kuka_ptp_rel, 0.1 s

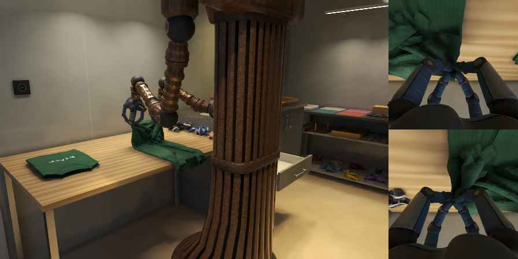R joints -9 16 -5 102 -3 -100 -31, 701 -112 948, 31 0 -95, 68 71 22, 5, tips 0 -14 174, 12 1 170, 2 10 172, -10 -3 172. L joints -22 18 9 101 -7 -101 -34, 710 93 963, 31 0 -95, -67 71 -22, 9, tips 0 15 174, 13 1 172, 1 -13 172, -13 1 172. Torso joints 504. Base. Camera -802 1077 1319, 68 -70 -22, -72 -69 0

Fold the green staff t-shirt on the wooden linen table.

R: PTP_REL {A1 -0.08, A2 -1.15, A3 -0.18, A4 2.21, A5 -0.45, A6 0.08, A7 0.09}
R: GRIP(0.0)
L: PTP_REL {A1 -0.29, A2 -1.30, A3 -0.25, A4 2.52, A5 -0.21, A6 -0.03, A7 0.34}
L: GRIP(0.0)
